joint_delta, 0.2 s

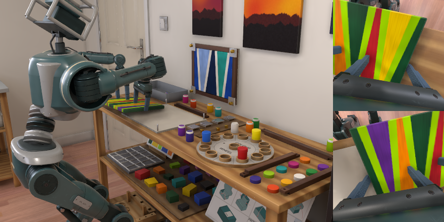R joints 96 -7 -100 67 108 -76 70, 440 134 44, -10 14 -98, -1 99 14, 102. L joints 96 68 -101 97 106 -83 30, 434 334 38, -10 -24 -97, -6 97 -23, 102. Torso joints 263. Base. Camera -365 -1425 541, 50 81 -29, 85 -53 -3

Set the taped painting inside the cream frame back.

R497477507476501504499498 L500490505514506506521498 B500500500
